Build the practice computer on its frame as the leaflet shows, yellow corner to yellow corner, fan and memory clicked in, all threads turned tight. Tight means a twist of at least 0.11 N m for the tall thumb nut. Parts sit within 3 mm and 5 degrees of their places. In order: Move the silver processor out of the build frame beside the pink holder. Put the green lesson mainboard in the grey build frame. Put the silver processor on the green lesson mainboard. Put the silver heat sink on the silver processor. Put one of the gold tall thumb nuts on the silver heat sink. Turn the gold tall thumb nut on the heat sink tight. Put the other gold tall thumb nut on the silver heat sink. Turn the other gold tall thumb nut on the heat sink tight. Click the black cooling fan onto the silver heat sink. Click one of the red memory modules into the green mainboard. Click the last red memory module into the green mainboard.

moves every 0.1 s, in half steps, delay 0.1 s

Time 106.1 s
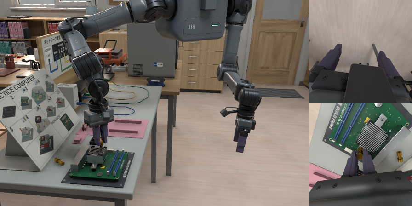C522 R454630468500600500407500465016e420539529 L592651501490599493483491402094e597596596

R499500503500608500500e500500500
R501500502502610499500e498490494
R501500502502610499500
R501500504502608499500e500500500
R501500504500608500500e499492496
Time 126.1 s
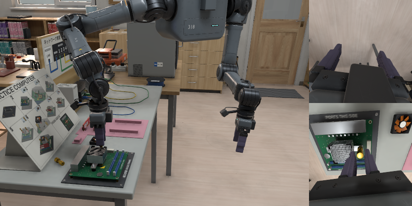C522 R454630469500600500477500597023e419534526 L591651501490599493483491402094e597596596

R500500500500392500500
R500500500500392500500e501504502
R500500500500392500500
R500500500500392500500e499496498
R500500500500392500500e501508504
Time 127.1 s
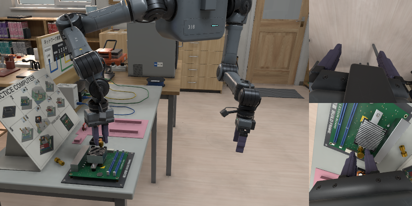C522 R454630469500600500426500433023e419534527 L591651501490599493483491402094e597596596

R500500500500392500500e501504502
R500500500500392500500
R500500500500398500500
R500500500500438500500
R500500500500480500500
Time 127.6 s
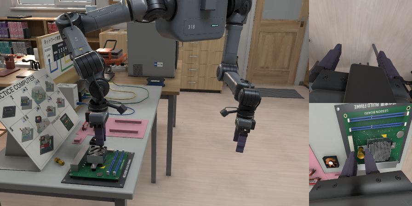C522 R454630469500600500515500401023e419533526 L591651501490599493483491402094e597596596

hold
R500500500500500500477
hold
hold
hold
hold
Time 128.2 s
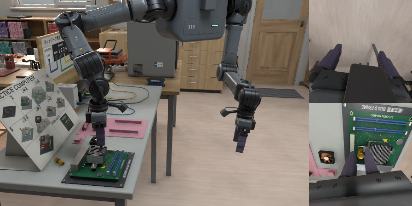C522 R454630468500600499516499401016e419532526 L591651501490599493483491402094e597596596

hold
R498500501502508499500
R498500501502546499500
R498500501500586500500
R499500503500604500500
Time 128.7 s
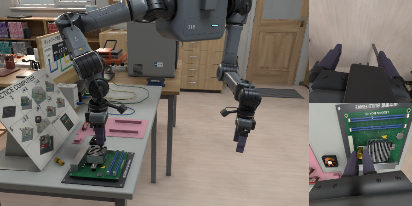C522 R454630468500600500482500402015e419535527 L592651501490599493483491402094e597596596

R499500503500606500500
R499500503501608502500
R499500503501608502500e503512503
R499500503500608500500e499496498
R499500503500608500500
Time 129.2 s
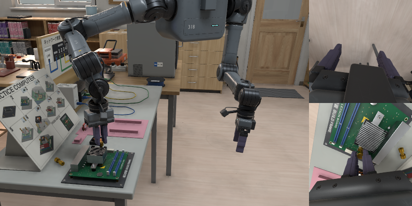C522 R454630468500600499403500474015e420538528 L591651501490599493483491402094e597596596

R500500504500608500500e500500500
R500500504502608499500e499494498
R500500504502608499500
R501500504502606499500e500502500
R501500504500606500500e499494496
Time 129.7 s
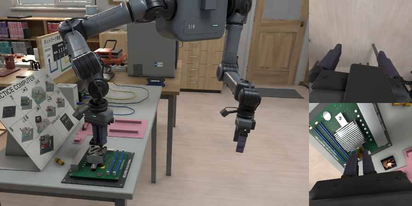C522 R454630468500600500428500569015e420539529 L591651501490599493483491402094e597596596

R501500504500608500500
R501500504502608499500e499496498
R501500504501608497500e499494498
R501500504500608500500e501502502
R503500501500608500500e499496498
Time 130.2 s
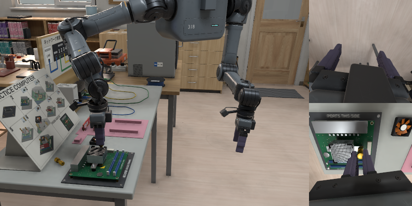C522 R454630468500600500512500599016e420539529 L591651501490599493483491402094e597596596

R501500502500608500500
R499500503502610499500e499498498
R501500502500610500500e499494496
R501500502500608500500
R502500499499608498500e499496498
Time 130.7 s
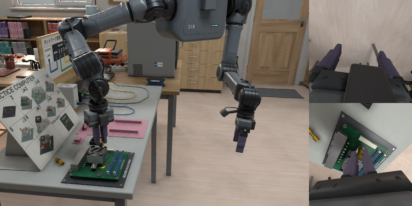C522 R454630469500600500591501541016e420540529 L591651501490599493483491402094e597596596

R502500499499610498500
R500500500500608500500e501508504
R500500500500600500510e499494496
R500500500500564500507
hold
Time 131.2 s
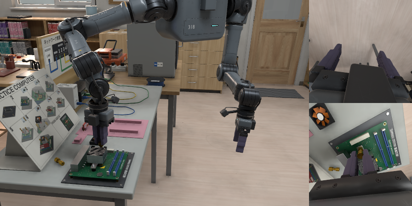C522 R454630469500600500589500455016e420538528 L591651501490599493483491402094e597597596

Re499494498
hold
hold
hold
hold
R500500500500454500500
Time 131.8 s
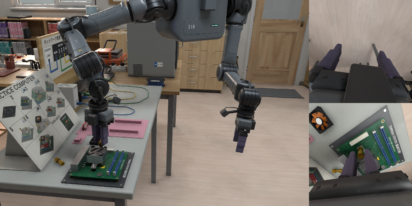C522 R454630469500600500589500454023e420538528 L591651501490599493483491402094e597596596

R500500500500408500500
R500500500500392500500e496476489
R500500500500392500500e498488494
R500498500500392500500e500500500
R500500500500392500500
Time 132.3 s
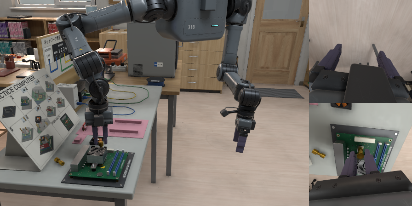C522 R454630468500600500593500537023e419534527 L591651501490599493483491402094e597597596

R500500500500390500500e502504499
R500500500500390500500
R501500502500392500500e499494498
R500500500500390500500e501504502
R499500498500390500500
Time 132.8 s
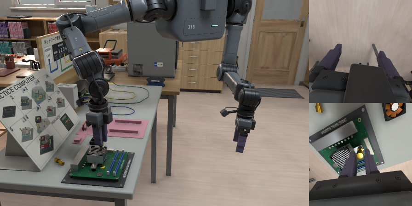C522 R454630469500600500515500599023e419534527 L591651501490599493483491402094e597596596

R500500500500392500500e500502500
R500500500500392500500e501504502
R500500500500390500500
R500500500498390501500e501502502
R500500500498392501500
